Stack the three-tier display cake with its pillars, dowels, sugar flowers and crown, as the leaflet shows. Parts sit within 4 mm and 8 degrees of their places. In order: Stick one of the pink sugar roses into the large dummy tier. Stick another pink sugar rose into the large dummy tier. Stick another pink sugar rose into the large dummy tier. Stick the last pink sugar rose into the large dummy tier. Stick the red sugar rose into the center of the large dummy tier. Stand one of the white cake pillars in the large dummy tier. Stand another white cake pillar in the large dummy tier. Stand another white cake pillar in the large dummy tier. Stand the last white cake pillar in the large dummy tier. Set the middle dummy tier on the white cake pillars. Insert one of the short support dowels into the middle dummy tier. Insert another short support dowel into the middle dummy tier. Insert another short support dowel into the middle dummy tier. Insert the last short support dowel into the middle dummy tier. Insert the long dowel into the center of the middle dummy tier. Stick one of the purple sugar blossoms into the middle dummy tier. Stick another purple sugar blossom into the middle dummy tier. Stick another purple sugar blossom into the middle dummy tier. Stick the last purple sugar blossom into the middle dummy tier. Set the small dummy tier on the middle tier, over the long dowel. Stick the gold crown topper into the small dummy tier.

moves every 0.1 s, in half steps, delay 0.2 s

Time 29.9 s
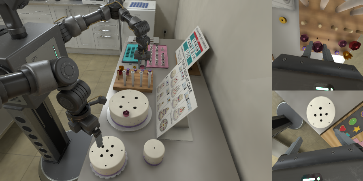C542 R458638340500600500581500442110e419550296 L516664503500600500402500518033e471573539

L501428407e515436427
L501444393e519448417
L499460385e523470415
L499474383e522472405
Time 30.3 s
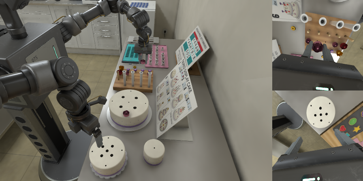C542 R458638340500600500581500442110e419550296 L516648488500600500402500518033e474562527

L501486381e519474400
L499494377e519484397
L499504377e519498397
L499512377
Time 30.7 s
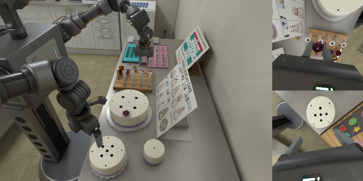C542 R458638340500600500581500442110e419550296 L516644463500600500402500518033e478557509

L501518378
L501524381
L499530383
L499538385
